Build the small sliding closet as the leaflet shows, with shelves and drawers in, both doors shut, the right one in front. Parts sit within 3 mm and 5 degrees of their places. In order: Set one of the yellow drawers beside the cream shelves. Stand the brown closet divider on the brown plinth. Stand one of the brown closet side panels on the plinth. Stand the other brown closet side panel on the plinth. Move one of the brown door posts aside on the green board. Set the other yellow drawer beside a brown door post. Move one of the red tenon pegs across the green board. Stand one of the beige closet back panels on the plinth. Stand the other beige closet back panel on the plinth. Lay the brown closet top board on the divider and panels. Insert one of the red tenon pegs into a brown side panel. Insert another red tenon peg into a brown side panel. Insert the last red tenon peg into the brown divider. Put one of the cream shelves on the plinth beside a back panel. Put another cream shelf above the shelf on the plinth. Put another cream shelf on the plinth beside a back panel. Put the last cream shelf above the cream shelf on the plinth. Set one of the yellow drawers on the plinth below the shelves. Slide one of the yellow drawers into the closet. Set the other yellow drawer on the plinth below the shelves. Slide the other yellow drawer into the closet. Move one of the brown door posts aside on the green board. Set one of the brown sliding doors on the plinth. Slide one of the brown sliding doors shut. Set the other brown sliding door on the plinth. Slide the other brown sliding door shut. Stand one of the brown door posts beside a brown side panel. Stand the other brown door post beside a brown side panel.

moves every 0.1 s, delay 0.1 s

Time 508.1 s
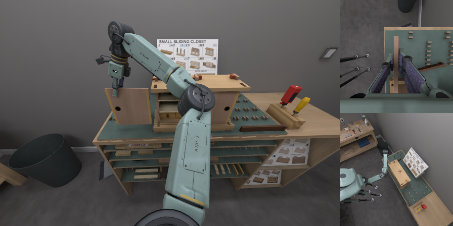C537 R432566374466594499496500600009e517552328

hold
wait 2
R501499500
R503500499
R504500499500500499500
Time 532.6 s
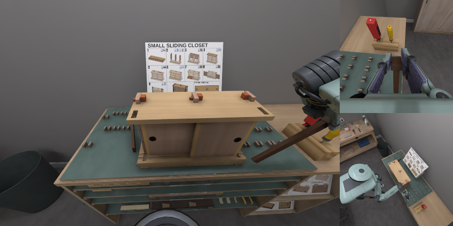C537 R623558321576563518520503402023e579554226

R485454506505481502500
R485455506505481502500
R485455505505481502500
R484456504505481502500
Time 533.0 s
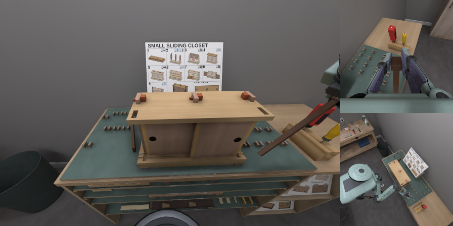C537 R616536323564563545549512414023e577552223

R482459502506482500500
R481462500507483499500
R478465497508484497500
R476466494509484496500
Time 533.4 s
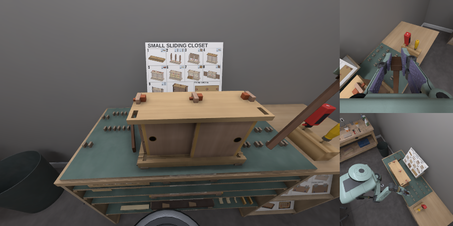C537 R607520323552556565569518430023e577553222

R474469492510484494500
R473471490511484494500
R472472489511485494500
R471472489511485494500
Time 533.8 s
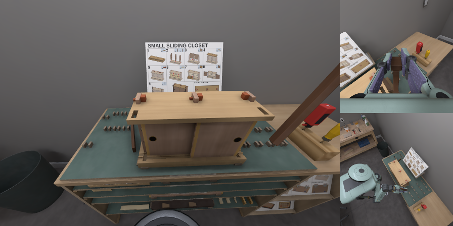C537 R597509319541542581583520448023e578559219

R471471489512485493500
R472472490512485493500
R472472489511485493500
R471472489511485493500
